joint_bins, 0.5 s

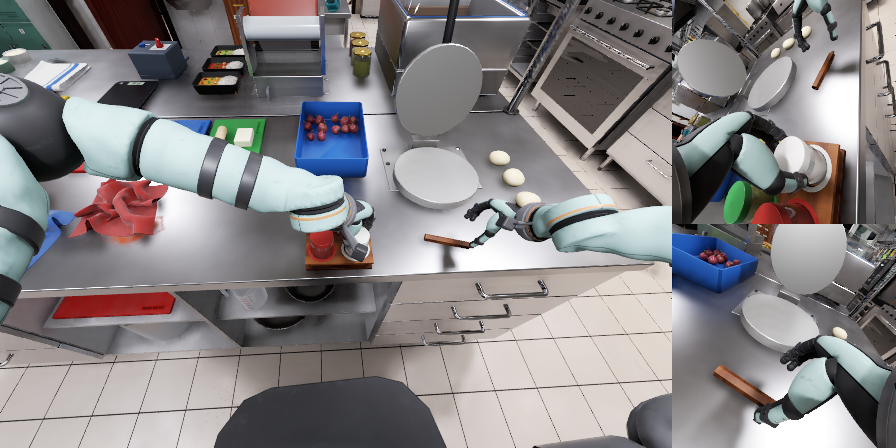R joints 48 102 -65 131 49 -42 112, 430 -337 925, 11 32 -94, 95 -31 0, 62, tips 13 1 105, 18 77 106, 3 76 106. L joints 104 31 -98 109 -142 56 -119, 428 -86 936, 0 0 -100, -72 69 0, 40, tips 13 -12 104, 18 -66 106, 3 -64 105. Torso joints 250. Base. Head -6 46. Camera 134 -10 1368, 60 -7 -79, -10 -100 1

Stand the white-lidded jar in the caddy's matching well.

128 128 128 128 128 128 128 198 128 128 128 128 128 128 128 128 128 128 128 128 128 128 128 128 143 126 153 134 129 110 131 127 119 130 128 128 128 128 128 128
